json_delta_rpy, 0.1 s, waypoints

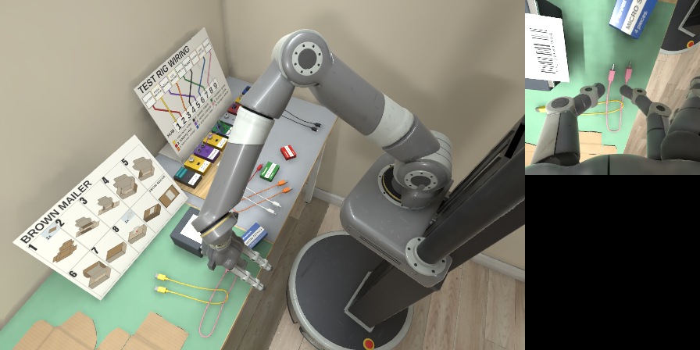R 349 422 869, -1 -1 -100, -95 -31 1, 25, tips 0 -25 176, 30 125 157, 0 23 178, -30 125 157. Base. Camera 63 595 1777, 37 -44 -82, -76 -65 0

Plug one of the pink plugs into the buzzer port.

{"arm": {"position": {"x": 0.5, "y": -0.8, "z": -3.9}, "rotation": {"roll": 0.2, "pitch": -0.1, "yaw": -0.1}, "thumb": {"thumb_x": 0.0, "thumb_y": -0.2, "thumb_z": 0.0}, "index": {"index_x": 0.0, "index_y": -0.4, "index_z": 0.5}, "middle": {"middle_x": 0.0, "middle_y": 0.1, "middle_z": -0.1}, "ring": {"ring_x": 0.0, "ring_y": 0.0, "ring_z": 0.2}}, "base": {"forward": 0.6, "left": 0.0, "turn_left": 0.0}}
